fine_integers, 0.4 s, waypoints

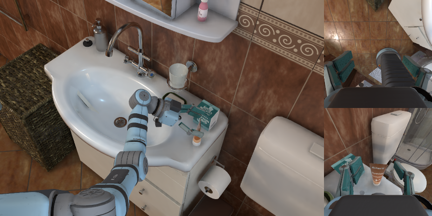R 449 -538 123, -18 -88 -43, -98 17 5, 84. L 552 212 158, 0 0 -100, 0 -100 0, 120. Camera -225 -306 1069, 62 -9 -78, -11 -99 2
44883,-53845,12258,13925,-16017,8148,8357,55213,21186,15820,-31415,-11,9,12000

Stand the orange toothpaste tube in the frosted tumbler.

44883,-53847,12258,13927,-16014,8153,2840,55186,21205,15839,-31415,-12,1,12000
